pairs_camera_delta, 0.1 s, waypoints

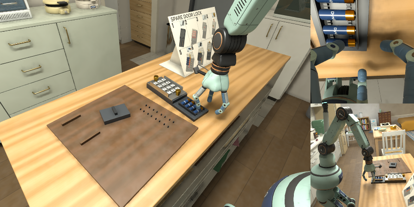R 208 7 682, -5 78 63, 98 -8 18, 66, tips 0 -41 146, 36 21 146, -35 20 147. Base. Camera 467, 4 -77 -63

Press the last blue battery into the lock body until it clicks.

position x=+1 y=-5 z=-5 rotation rx=+0.5 ry=+0.8 rz=-0.3 grip=-2 thumb thumb_x=+0 thumb_y=+3 thumb_z=+0 index index_x=-2 index_y=-2 index_z=+0 middle middle_x=+2 middle_y=-1 middle_z=+0 | base forward=+0 left=+0 turn_left=+0.0
